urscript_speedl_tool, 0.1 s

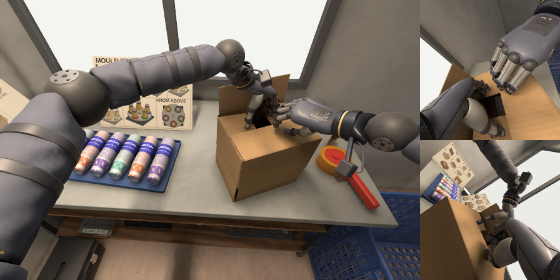R 201 365 402, -19 82 53, -77 -47 44, 16, tips 13 33 123, 21 65 125, 4 64 125, -13 65 122, -28 67 109. L 153 380 457, 7 99 -14, -86 -2 -51, 87, tips 16 4 125, 21 -98 125, 4 -98 125, -13 -100 122, -27 -99 105. Base. Head 4 46. Camera 1390, 0 72 70, 100 0 0

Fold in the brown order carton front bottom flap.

speedl(in_tool([0.000, 0.000, 0.000, 0.00, 0.00, 0.00]), a=5) # right
rq_move(165) # right
set_thumb([0.000, -0.011, 0.002]) # right
set_index([0.000, 0.000, 0.000]) # right
set_middle([0.000, 0.000, 0.000]) # right
set_ring([0.000, 0.000, 0.000]) # right
set_little([0.000, 0.000, 0.000]) # right
speedl(in_tool([0.012, 0.009, -0.162, 0.01, -0.03, 0.10]), a=5) # left
rq_move(3) # left
set_thumb([0.000, 0.020, 0.000]) # left
set_index([0.000, -0.020, 0.000]) # left
set_middle([0.000, -0.021, 0.000]) # left
set_ring([0.000, -0.020, 0.000]) # left
set_little([-0.010, -0.020, 0.000]) # left
set_base([0.000, 0.000, 0.00])
set_head([0.00, 0.00])
